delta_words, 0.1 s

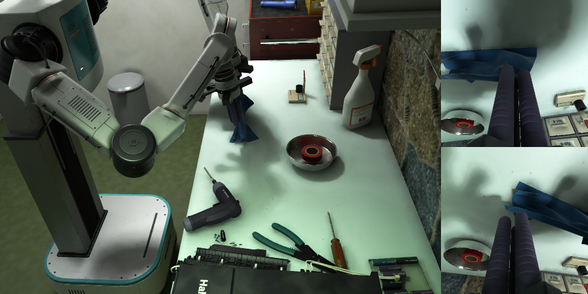R -5 719 1076, 16 99 -1, -81 14 57, 9. L 9 720 1222, 15 99 -1, 9 0 100, 9. Camera 808, -4 61 79, 100 7 0

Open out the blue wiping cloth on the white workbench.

R right 3 up 1 near 2 tipleft 1 close 9 L right 2 down 4 tipleft 1 close 4
